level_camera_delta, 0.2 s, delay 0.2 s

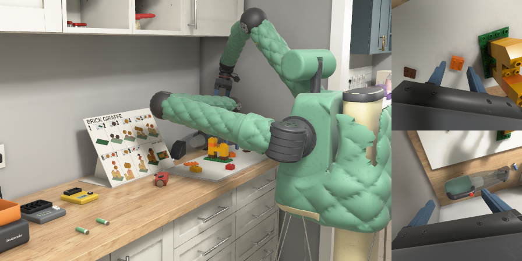R 134 317 2628, -17 98 -6, -52 -14 -84, 110. L 179 515 2382, 0 100 0, -90 0 -44, 50. Camera 576, 0 18 98, 100 0 0

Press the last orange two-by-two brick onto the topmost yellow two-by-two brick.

R500500500500500500500 L499528500
